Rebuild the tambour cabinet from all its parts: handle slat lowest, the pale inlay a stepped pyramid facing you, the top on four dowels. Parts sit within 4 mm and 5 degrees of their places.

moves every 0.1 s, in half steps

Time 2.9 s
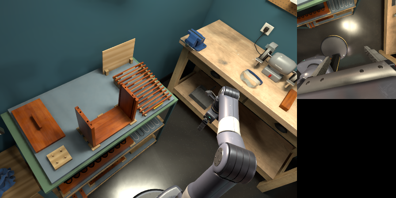C552 R615707376500600499573501569110e590629298

hold
R500494500
R500482500e500484500
R499468498e500466500
R500454500e500456500
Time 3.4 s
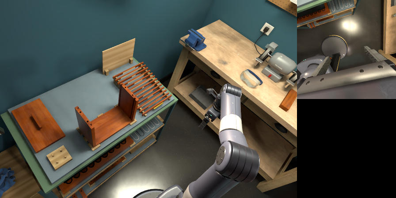C552 R615702375500600499573501569110e590626298

R500448500e499456498
R500450500e499456498
R499456498e500458500
R500458500e500460500
R500460500e500460500
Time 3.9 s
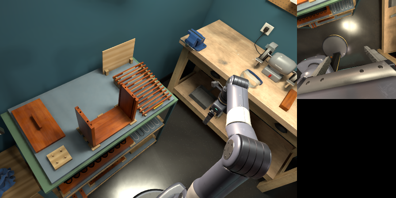C552 R615689376500600499573501569110e590614298

R500462500e500460500
R499470498e501460502
R499484498e501472502
hold
R500500500
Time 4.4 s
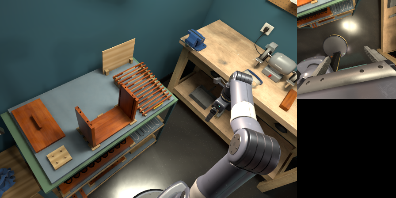C552 R615684375500600499573501569110e590606298

hold
hold
R491506491500492500460
R482512480500482500460
R472520469500472500460
R467526463500466500460
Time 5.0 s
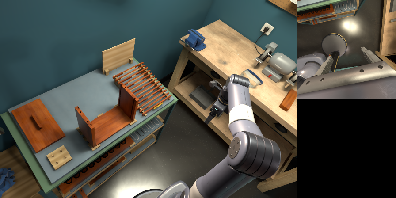C552 R612687372500600499564501577088e589606295

R463530460500464500460
R460530459500462500460
R461530456500462500460
R462530458500462500460
R462530458500462500466
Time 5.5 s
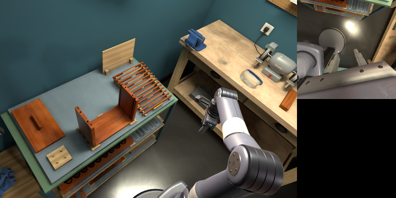C552 R602695361500600499533500594043e585604285

R460530459500460500500
R462530458500462500500
R462532458498462501500
R462530458499462503500
R460530459501462502500
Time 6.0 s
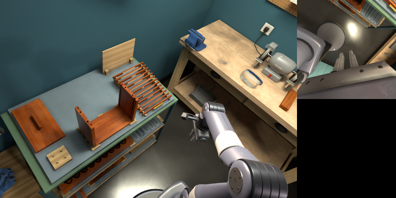C552 R591704350500600499497501600018e584604277

R462530458500462500500
R462532458500462500500
R460532459500462500500
R460530459500462500500
R462530458499462503500
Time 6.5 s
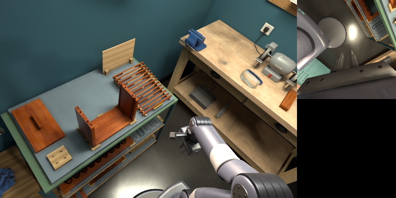C552 R580712338501600500462500592018e585605271

R462532458499460503500
R463530460500462500500
R465528464500466500500
R473522471500474500500
R482514480499482503500
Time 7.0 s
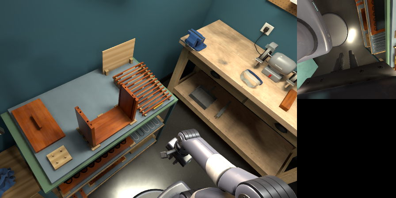C552 R571720328501600500434501575018e587605269

R491506491499490503500
hold
hold
hold
B501498500
B504493500
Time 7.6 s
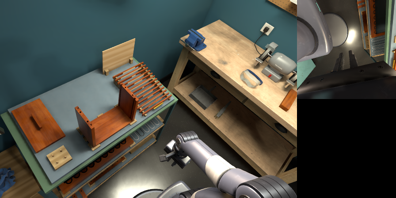C552 R570721327500600500431500572018e588605269

B509485499
B515477498
B520470498
B524463498
B527457497
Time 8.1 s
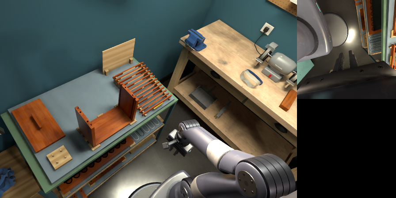C552 R574721343500600500431500573018e591605284

B530451497
B532448497
B535445496
B536442496
B537440496
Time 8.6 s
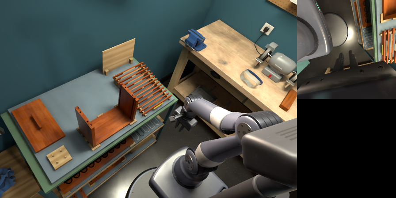C552 R583721376500600500432500574018e600605317

B537441496
B537442496
B534445497
B532448497
B530452497
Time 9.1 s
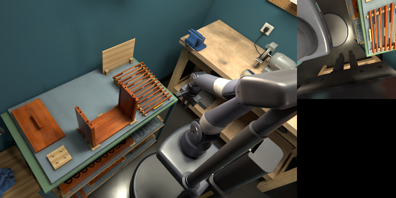C552 R594721411500600499433500574018e610605352

B527457497
B523464498
B519471498
B514478498
B509485499
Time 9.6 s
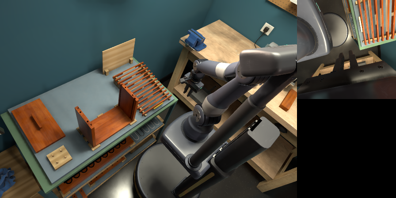C552 R601721432500600499434500575018e616605373

B504493500
hold
hold
R482516504
R462536509
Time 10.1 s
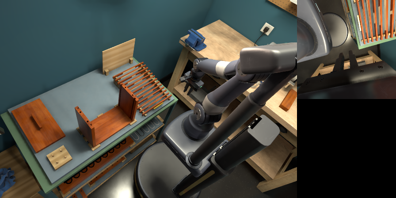C552 R600722434500600500434500575018e616605377

R445554515
R433564517
R425570518
R424572517
R426574517
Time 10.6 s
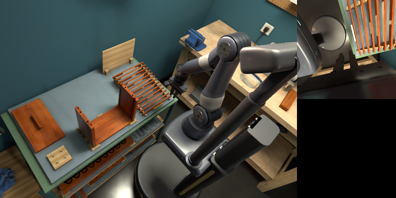C552 R582739439501600499434501575018e602607405

R430578516
R440582513
R451584513
R469568508
R487548504
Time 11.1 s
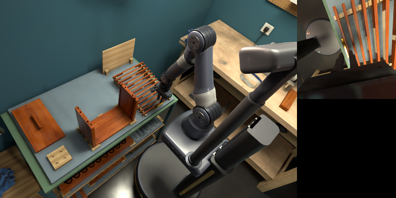C552 R568760442501600499434501575018e581620426

R496524502
R500508500
hold
hold
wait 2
R503498501
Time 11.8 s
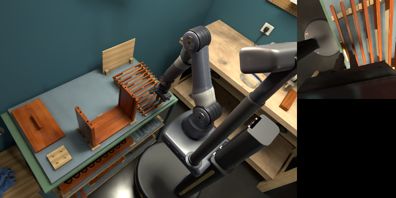C552 R567764443500600500434500575018e578623429

hold
hold
hold
R503514501500498500500
R503528501
R501534502
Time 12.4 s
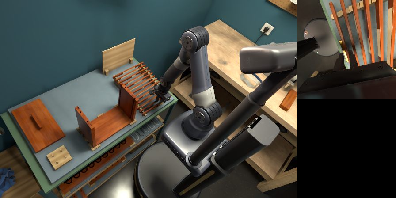C552 R568767443500600500433500574018e577625431

R501530502
R503516501
R502504499
hold
R502500499500500500482
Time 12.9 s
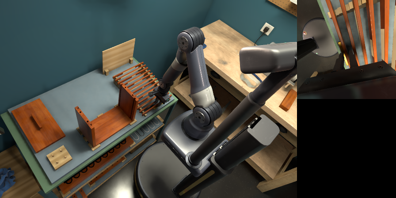C552 R568771443500600500433500575018e575629434

hold
hold
hold
hold
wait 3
R500478500
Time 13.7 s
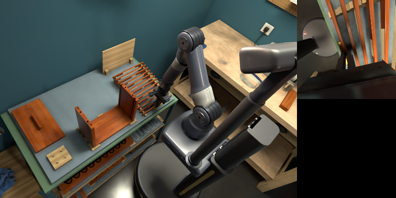C552 R568770443500600499433501575008e575629435

R500454500
R499438498
R497428499
R496414500
R495402498
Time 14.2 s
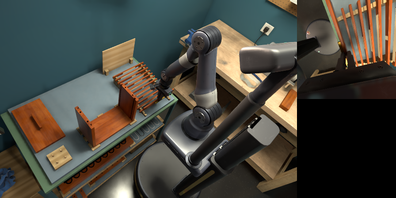C552 R567751443500600500433500574008e585616421

R493396499
R492396497
R489396496
R486398493
R475402485
